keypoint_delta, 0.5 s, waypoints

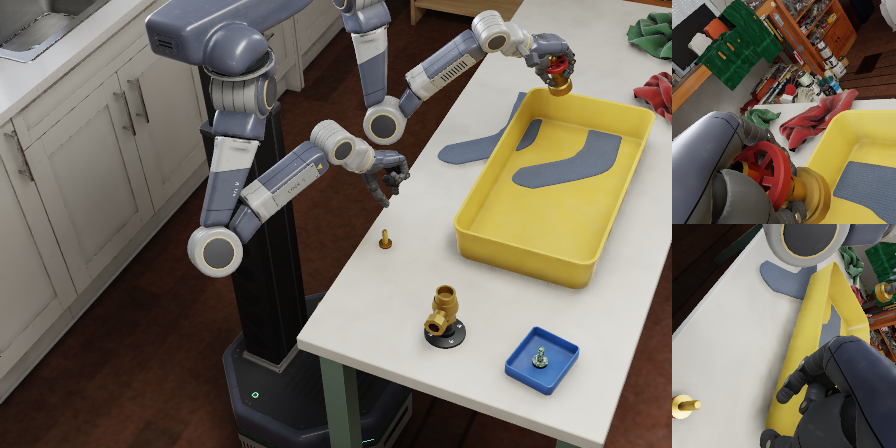R 26 1248 1453, 28 95 -17, 52 0 85, 14, tips 15 27 124, 16 67 125, 6 44 74, -10 40 66, -21 39 59. L 418 1179 1749, 28 95 12, -87 31 -39, 20, tips 16 -30 123, 22 -65 124, 5 -65 124, -13 -64 122, -28 -66 110. Base. Camera 1405, -5 67 74, 100 7 0

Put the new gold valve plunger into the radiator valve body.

R488567516496501497500501505t500499500i500500500m500500500r500500500l500500500 L500499500513495505486504493t503479493i498514496m500504498r500499500l500500500 B500500500
